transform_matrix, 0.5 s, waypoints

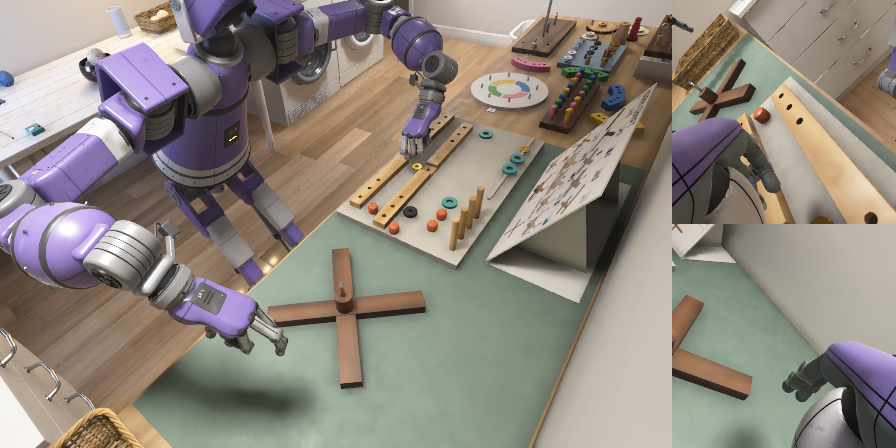R 511 -396 173, 0 0 -100, 91 41 1, 96, tips 15 -12 123, 24 105 124, 6 106 125, -10 40 66. L 427 283 64, 14 -1 -99, 7 100 0, 23, tips 16 -20 107, 17 -72 107, 6 -43 74, -10 -40 66. Base. Camera 876 -542 736, -49 52 -70, 79 61 -10
right matrix: -0.415 0.910 0.004 0.511 0.910 0.415 0.004 -0.396 0.002 0.005 -1.000 0.173; gripper: 0.096; thumb: 0.015 -0.012 0.123; index: 0.024 0.105 0.124; middle: 0.006 0.106 0.125; ring: -0.010 0.040 0.066
left matrix: -0.988 0.071 0.140 0.427 0.070 0.997 -0.014 0.283 -0.140 -0.004 -0.990 0.064; gripper: 0.023; thumb: 0.016 -0.020 0.107; index: 0.017 -0.072 0.107; middle: 0.006 -0.043 0.074; ring: -0.010 -0.040 0.066
base: 0.000 0.000 0.000

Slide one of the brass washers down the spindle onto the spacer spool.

right matrix: -0.415 0.910 0.004 0.511 0.910 0.415 0.004 -0.395 0.002 0.005 -1.000 0.173; middle: 0.005 0.106 0.125
left matrix: -0.987 0.085 0.138 0.427 0.084 0.996 -0.010 0.289 -0.138 0.001 -0.990 0.062; gripper: 0.024; thumb: 0.016 -0.020 0.106; index: 0.016 -0.074 0.108; middle: 0.006 -0.044 0.075; ring: -0.010 -0.041 0.067
